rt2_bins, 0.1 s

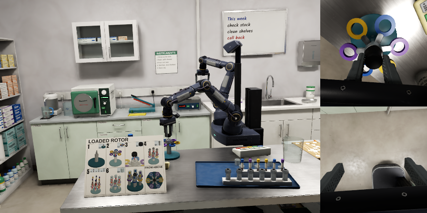R 170 -494 423, 1 -28 -96, -100 -4 0, 110. L 575 389 159, 0 0 -100, 77 64 0, 31. Base. Camera 662 2105 690, -2 -98 -19, -100 3 -4

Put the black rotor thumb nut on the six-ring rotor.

0 128 128 128 128 128 128 0 128 128 126 128 128 128 255 128 128 128
